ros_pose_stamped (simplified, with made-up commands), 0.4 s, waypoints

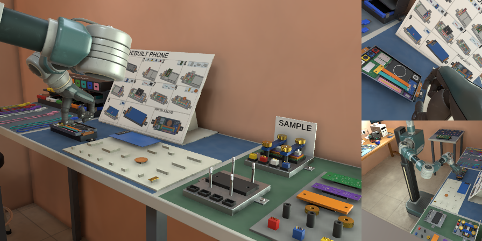R 497 45 54, -3 3 -100, 100 -1 -3, 15, tips 17 26 107, 17 68 108, 6 43 74, -10 40 66, -21 39 59. Base. Camera -48 -876 332, 72 65 -25, 68 -74 1
pose: {position: {x: 0.4974, y: 0.0448, z: 0.0535}, orientation: {x: -0.711, y: -0.703, z: 0.001, w: 0.019}}
gripper: {position: 0.0154}
thumb: {thumb_x: 0.0174, thumb_y: 0.0255, thumb_z: 0.1066}
index: {index_x: 0.0171, index_y: 0.0684, index_z: 0.1079}
middle: {middle_x: 0.0064, middle_y: 0.0435, middle_z: 0.0742}
ring: {ring_x: -0.0102, ring_y: 0.0402, ring_z: 0.0658}
little: {little_x: -0.0212, little_y: 0.0388, little_z: 0.0594}
base: {forward: 0.0000, left: 0.0000, turn_left: 0.000}

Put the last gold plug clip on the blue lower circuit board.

pose: {position: {x: 0.4771, y: -0.1086, z: 0.0479}, orientation: {x: -0.708, y: -0.706, z: 0.001, w: 0.011}}
gripper: {position: 0.0150}
thumb: {thumb_x: 0.0174, thumb_y: 0.0254, thumb_z: 0.1067}
index: {index_x: 0.0172, index_y: 0.0684, index_z: 0.1079}
middle: {middle_x: 0.0063, middle_y: 0.0436, middle_z: 0.0739}
ring: {ring_x: -0.0102, ring_y: 0.0400, ring_z: 0.0655}
little: {little_x: -0.0209, little_y: 0.0389, little_z: 0.0594}
